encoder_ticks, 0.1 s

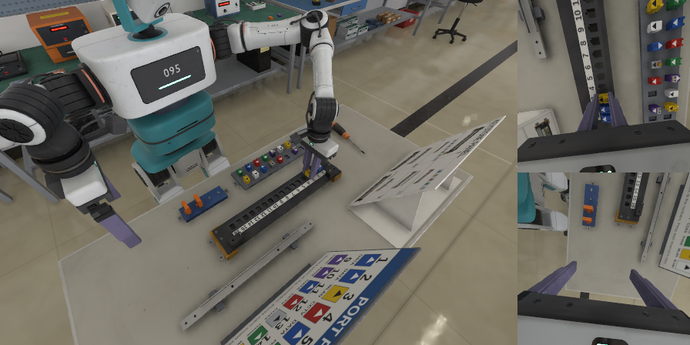R joints 120 67 -98 118 -70 102 -30, 365 -298 248, 0 0 -100, 99 -12 0, 128. L joints 102 41 -118 93 -81 70 132, 493 231 57, 0 0 -100, -99 12 0, 21. Torso joints 347. Base. Camera 750 -260 679, -47 45 -76, 70 71 -1
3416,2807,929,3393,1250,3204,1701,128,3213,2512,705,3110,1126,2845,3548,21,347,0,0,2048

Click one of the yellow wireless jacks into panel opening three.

3416,2808,929,3393,1250,3204,1701,128,3213,2512,705,3110,1126,2845,3548,32,347,0,0,2048
